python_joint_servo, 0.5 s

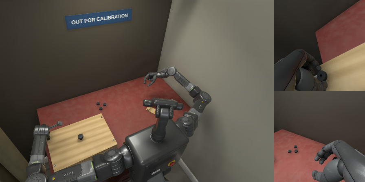R joints 70 67 -56 86 116 -59 7, 522 -293 1092, -10 64 -76, 96 25 9, 22, tips 15 28 125, 24 66 125, 6 66 126, -10 41 66, -21 39 60. L joints 66 85 -69 99 70 -52 29, 468 496 964, 0 0 -100, -99 -15 0, 18, tips 15 -24 124, 15 -70 126, 6 -44 74, -10 -40 66, -21 -39 60. Torso joints 319. Base. Camera -318 369 2026, 59 -41 -69, -49 -87 9
right.servo_j([1.215, 1.166, -0.977, 1.507, 2.032, -1.024, 0.126])
right.gripper.move(0.022)
right.move_thumb(0.015, 0.028, 0.125)
right.move_index(0.024, 0.066, 0.125)
right.move_middle(0.006, 0.066, 0.126)
right.move_ring(-0.010, 0.041, 0.066)
right.move_little(-0.021, 0.039, 0.060)
left.servo_j([1.149, 1.475, -1.212, 1.725, 1.214, -0.909, 0.510])
left.gripper.move(0.018)
left.move_thumb(0.015, -0.024, 0.124)
left.move_index(0.015, -0.070, 0.126)
left.move_middle(0.006, -0.044, 0.074)
left.move_ring(-0.010, -0.040, 0.066)
left.move_little(-0.021, -0.039, 0.060)
torso.move(0.319)
base.move(0.000, 0.000, 0.000)

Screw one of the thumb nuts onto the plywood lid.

right.move_thumb(0.015, 0.028, 0.124)
right.move_index(0.024, 0.065, 0.125)
right.move_middle(0.006, 0.066, 0.125)
right.move_ring(-0.010, 0.040, 0.065)
right.move_little(-0.021, 0.039, 0.059)
left.servo_j([1.150, 1.473, -1.212, 1.722, 1.214, -0.911, 0.509])
left.gripper.move(0.000)
left.move_thumb(0.016, -0.033, 0.123)
left.move_index(0.016, -0.059, 0.124)
left.move_middle(0.006, -0.044, 0.073)
left.move_ring(-0.010, -0.040, 0.064)
left.move_little(-0.021, -0.039, 0.058)
